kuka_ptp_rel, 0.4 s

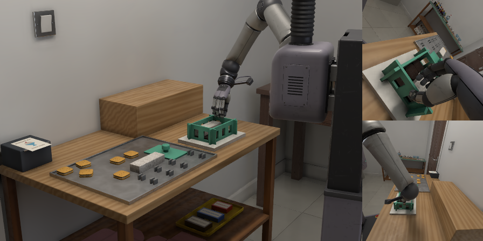R joints 140 40 -21 98 23 -59 -142, 377 -307 881, -1 10 -99, 7 99 10, 21, tips 13 23 104, 18 56 105, 4 56 105, -10 57 102. Torso joints 767. Base. Camera -174 1415 1421, 37 -88 -30, -92 -38 -1

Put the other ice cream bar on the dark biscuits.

PTP_REL {A1 7.25, A2 -1.00, A3 -1.54, A4 9.73, A5 8.17, A6 12.53, A7 6.46}
